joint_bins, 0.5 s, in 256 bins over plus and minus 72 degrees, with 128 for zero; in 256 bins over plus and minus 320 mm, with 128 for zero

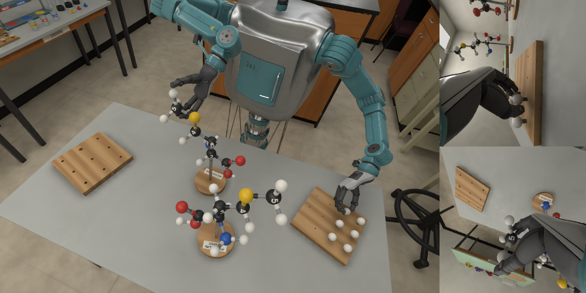R joints 117 14 -99 105 59 -88 -74, 555 -47 360, 98 -18 -4, -2 10 -100, 89, tips 15 -5 125, 24 98 126, 7 99 125. L joints -36 34 38 110 85 -31 -90, 351 527 47, 56 40 -73, -74 64 -21, 34, tips 15 -23 124, 24 -71 125, 7 -72 125. Torso joints 352. Base. Camera 918 338 779, -54 -35 -77, -59 81 5

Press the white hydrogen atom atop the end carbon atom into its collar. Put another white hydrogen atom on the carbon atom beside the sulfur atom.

128 128 128 127 128 129 127 182 128 133 128 128 124 128 128 123 128 129 128 127 127 128 128 127 55 128 126 128 128 130 128 128 131 128 128 128 128 128
